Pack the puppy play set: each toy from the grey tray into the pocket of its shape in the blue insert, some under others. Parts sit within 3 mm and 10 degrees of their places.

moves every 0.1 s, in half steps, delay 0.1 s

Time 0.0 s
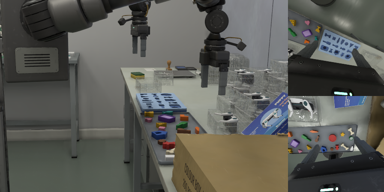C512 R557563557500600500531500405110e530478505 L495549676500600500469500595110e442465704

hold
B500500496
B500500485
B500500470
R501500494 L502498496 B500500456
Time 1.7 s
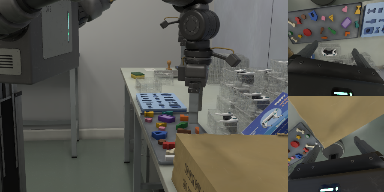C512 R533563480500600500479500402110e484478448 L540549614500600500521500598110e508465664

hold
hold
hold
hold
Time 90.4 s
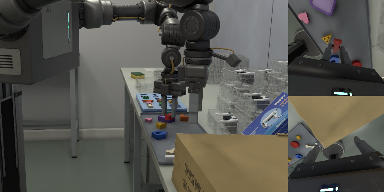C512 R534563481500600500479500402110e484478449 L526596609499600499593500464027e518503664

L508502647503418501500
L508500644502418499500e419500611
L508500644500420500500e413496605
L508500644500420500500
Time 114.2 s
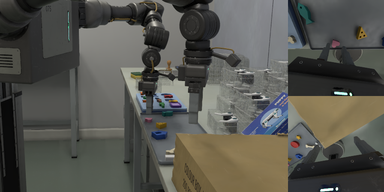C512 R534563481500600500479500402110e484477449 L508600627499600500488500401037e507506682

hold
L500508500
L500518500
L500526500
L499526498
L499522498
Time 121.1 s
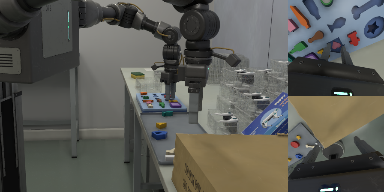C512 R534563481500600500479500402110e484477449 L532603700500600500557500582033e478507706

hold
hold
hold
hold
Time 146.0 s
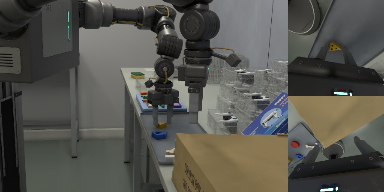C512 R534563481500600500479500402110e484477449 L520607608500600500589500545046e519510662

hold
L500498500500500500490
L500500500500500500490
L500498500500500500490
L500492500
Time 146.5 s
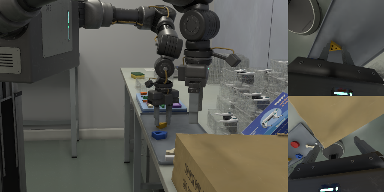C512 R534563481500600500479500402110e484477449 L520607608500600500589500545037e519510662

L500484500
L498472501
L497462507
L496460524500502500500
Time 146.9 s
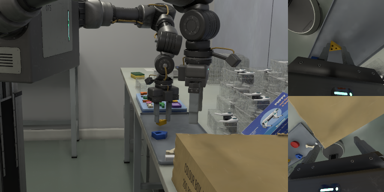C512 R534563481500600500479500402110e484477449 L520602608500600500589500545037e519507663

L493466545500504500500e476468544
L487478577500508500500
L484488605500510500500
L480496629500512500500
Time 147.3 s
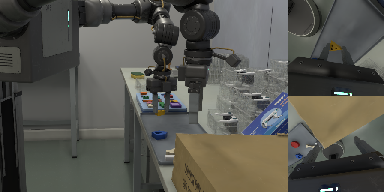C512 R534563481500600500479500402110e484477449 L517596623500600500592500540037e510503678

L480498640500512500500
L476500645502512499500
L475500648502512499500
L476500650503514501500
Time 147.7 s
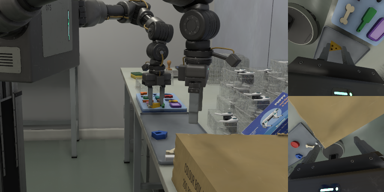C512 R534563481500600500479500402110e484477449 L513596652500600499595500532037e486504701

L478500649501514502500
L477500647500514500500
L477500647502514499500
L479500646502512499500e401518527
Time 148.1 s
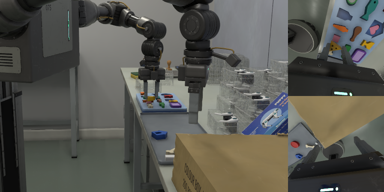C512 R534563481500600500479500402110e484477449 L509596678499600499597501524037e467506711

L478500642502512499500e419518518
L480502629502512499500
L485504614503512501500
L490510582503508501500
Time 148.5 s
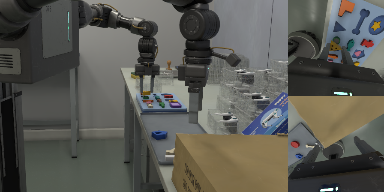C512 R534562481500600500479500402110e484478449 L504597709500600499599501515037e448509716

L495512555
L498514527502502499500
L499512510
L501510502
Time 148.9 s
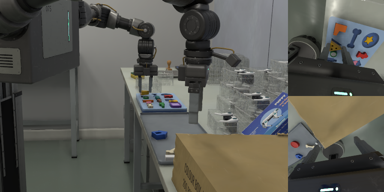C512 R534563481500600500479500402110e484478449 L503600716500600500599500513037e447509716

L501506502
hold
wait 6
L501502497
L501504497
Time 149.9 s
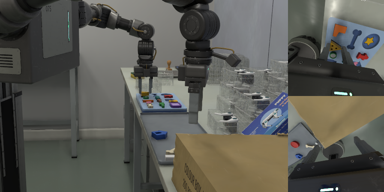C512 R534563481500600500479500402110e484478449 L503600717500600500599500513037e447509716

L500506500
L498506501
L500508500
L500508500
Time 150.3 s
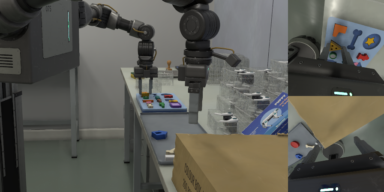C512 R534563481500600500479500402110e484478449 L503602717500600500599500513037e448509716

L500506500
L500506500
L500506500500500500510
L500504500500500500505
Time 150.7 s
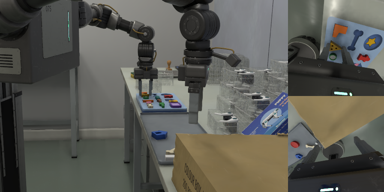C512 R534563481500600500479500402110e484478449 L503603717500600500599500513037e448509716

hold
hold
hold
hold
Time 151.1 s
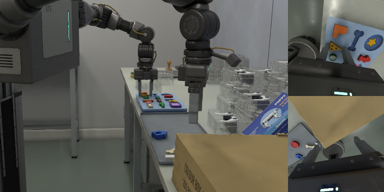C512 R534563481500600500479500402110e484478449 L503604717500600500599500513042e448509716

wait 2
L500490500
L499478498
L498470494
L501470483500500500509
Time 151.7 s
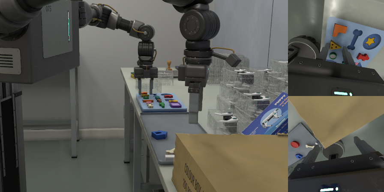C512 R534563481500600500479500402110e484478449 L503600716500600500599500513042e447509716

L504480457500502500500
L508492426
L513498393
L515500370
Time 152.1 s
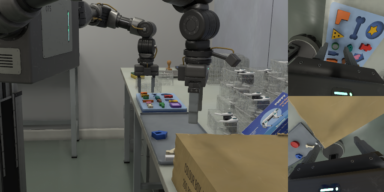C512 R534563481500600500479500402110e484478449 L505598702500600500599500512051e450508715

L516500360498502501500
L515500356498504501500
L514500358
Re499500498 L515500356e614490456
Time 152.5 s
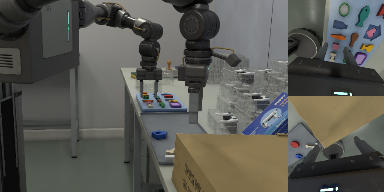C512 R534563481500600500479500402110e484478449 L508598674500600500599500510051e466507711

L516500353498502501500e626488441
L517498354e631488427
L515498356500502500500e629494412
L515498356500502500500e629496397
